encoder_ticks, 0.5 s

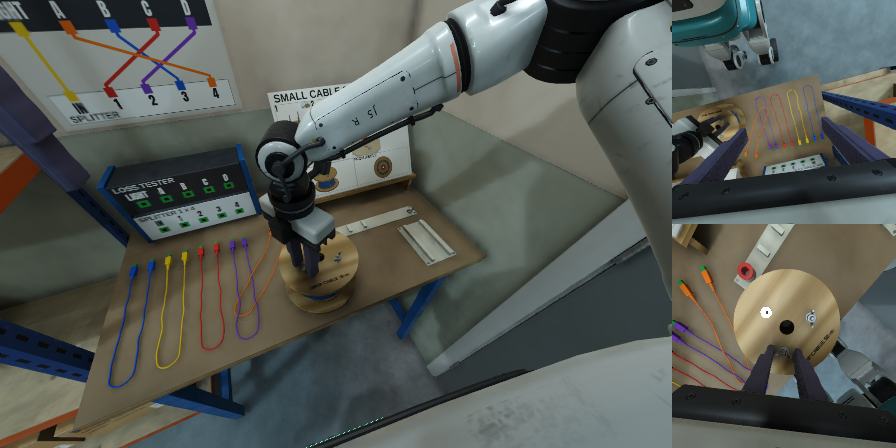R joints 119 11 -124 99 -62 61 127, 421 -33 117, 0 0 -100, -82 -58 0, 34. L joints 153 41 -120 95 -45 102 -133, 380 231 405, 0 0 -100, 0 100 0, 128. Torso joints 367. Base. Camera 147 -22 517, 67 -19 -72, -28 -96 0
3406,2169,637,3178,1342,2743,3494,34,3785,2517,685,3133,1537,3214,532,128,367,0,0,2048

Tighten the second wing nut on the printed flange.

3338,2205,717,3177,1259,2813,2803,34,3785,2518,684,3135,1537,3212,533,128,368,0,0,2048
